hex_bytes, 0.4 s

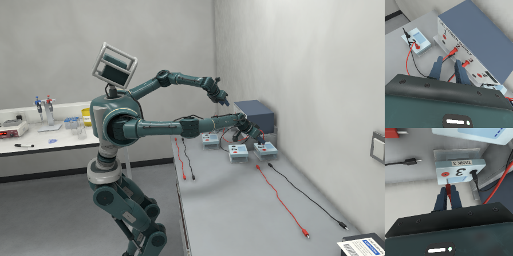R 326 657 1532, 64 72 28, -39 -1 92, 11. L 161 518 1809, 48 72 50, 72 0 -69, 30. Base. Camera 765, -2 34 94, 100 6 0

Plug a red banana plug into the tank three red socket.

8147F880A7FD7F8806FFF800800800800800800BAA800800800
